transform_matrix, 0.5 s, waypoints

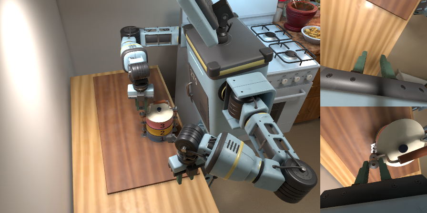R 347 -9 211, 0 0 -100, -98 19 0, 25. L 274 422 261, -1 0 -100, -99 -17 1, 35. Base. Camera 481 908 1097, -17 -70 -69, -97 23 0
right matrix: -0.193 -0.981 -0.001 0.347 -0.981 0.193 0.002 -0.009 -0.002 0.001 -1.000 0.211; gripper: 0.025
left matrix: 0.165 -0.986 -0.007 0.274 -0.986 -0.165 0.000 0.422 -0.002 0.007 -1.000 0.261; gripper: 0.035
base: 0.000 0.000 0.000

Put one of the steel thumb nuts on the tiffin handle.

right matrix: -0.311 -0.950 0.000 0.347 -0.950 0.311 0.003 -0.008 -0.003 0.001 -1.000 0.191; gripper: 0.015
left matrix: 0.166 -0.986 -0.009 0.274 -0.986 -0.166 0.001 0.422 -0.002 0.009 -1.000 0.261
